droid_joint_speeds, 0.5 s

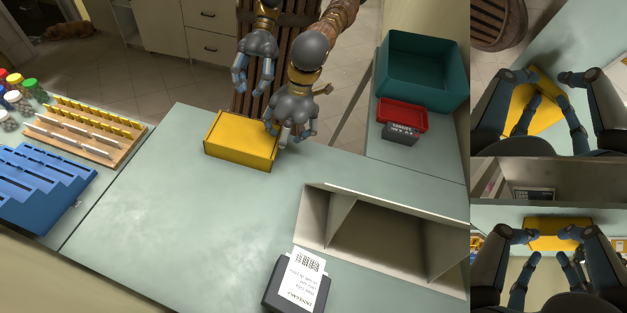R joints -5 -29 -25 118 -36 -65 0, 415 -78 935, 56 -13 -82, 72 57 40, 53, tips 0 -37 178, 36 0 179, 0 36 179, -37 0 179. L joints -11 8 -12 88 2 -96 -80, 565 49 890, 0 -1 -100, 22 97 -1, 52, tips 0 37 179, 36 0 179, 0 -34 178, -37 0 179. Torso joints 627. Base. Camera 1066 -53 1463, -57 -6 -82, -12 99 1

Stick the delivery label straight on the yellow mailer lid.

[-0.24, 0.01, 0.56, 0.17, 0.60, 0.39, -0.74, 0.73, 0.000, 0.000, 0.000, 0.000, 0.000, 0.000, 0.000, 0.000, 0.000, 0.000, 0.000, 0.000, 0.03, -0.02, 0.01, 0.25, 0.04, -0.18, -0.12, 0.90, 0.000, -0.035, -0.004, -0.037, 0.000, -0.005, 0.015, 0.044, -0.008, 0.036, 0.000, -0.005, 0.000, 0.000, 0.000, 0.000]
